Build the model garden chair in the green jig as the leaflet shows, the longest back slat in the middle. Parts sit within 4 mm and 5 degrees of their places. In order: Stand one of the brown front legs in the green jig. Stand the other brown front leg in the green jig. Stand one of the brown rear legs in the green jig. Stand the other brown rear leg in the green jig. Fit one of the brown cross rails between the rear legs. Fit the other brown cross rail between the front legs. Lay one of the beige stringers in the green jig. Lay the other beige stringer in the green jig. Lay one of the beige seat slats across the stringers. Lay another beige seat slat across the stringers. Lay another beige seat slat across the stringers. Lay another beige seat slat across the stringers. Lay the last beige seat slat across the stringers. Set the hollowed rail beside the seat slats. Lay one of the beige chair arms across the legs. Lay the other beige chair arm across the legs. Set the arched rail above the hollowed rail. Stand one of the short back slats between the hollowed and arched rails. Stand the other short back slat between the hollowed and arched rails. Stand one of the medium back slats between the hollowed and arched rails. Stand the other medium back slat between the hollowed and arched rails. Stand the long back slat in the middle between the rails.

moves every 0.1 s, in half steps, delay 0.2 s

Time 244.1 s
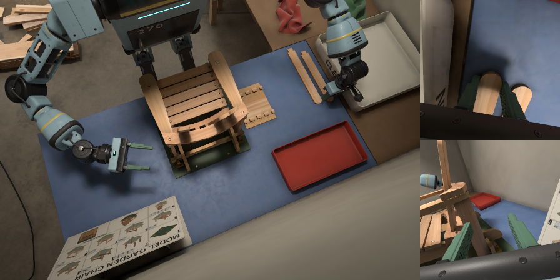C574 R461737300599509492491503400060e352725359 L644779378500600498407499463035e605690436

L490418504502500501500e506458528
L485406505e503458534
L481400505
L477402504
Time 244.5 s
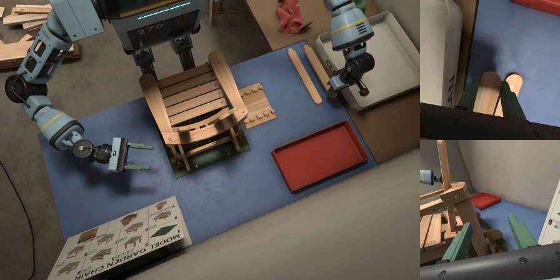C574 R461737300599508492491503400060e352725359 L643766379500600499407500463035e606683442

L475412503
L476430501
L483452499
L492476499
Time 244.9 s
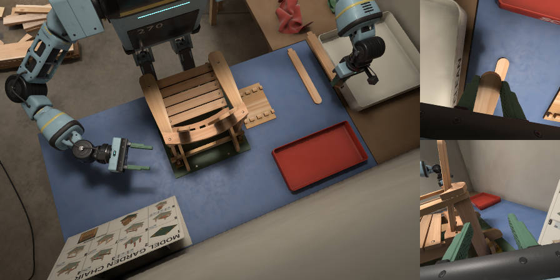C574 R461737300599509492491503400060e352725359 L639747380500600499407500463035e607676450

hold
L500500500
hold
L498496499
L488474497
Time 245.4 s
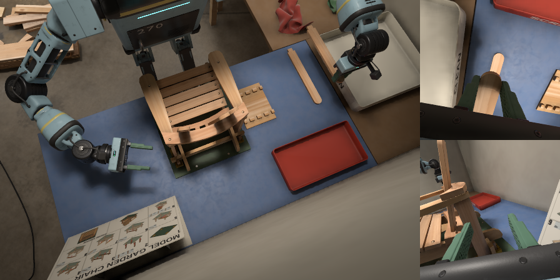C574 R461737300599509492491503400060e352725359 L636738380500600499407499463035e607674451

L476450495
L462424493
L448406489
Re498500499 L437400485e494464498
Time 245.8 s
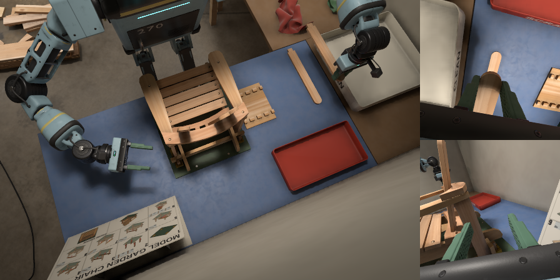C574 R461737300599509492491503400060e352725359 L633732379500600499407500463035e607673452

L430404482e493462491
L423410477e492464482
L416416472e490462477
L412426468e488458467
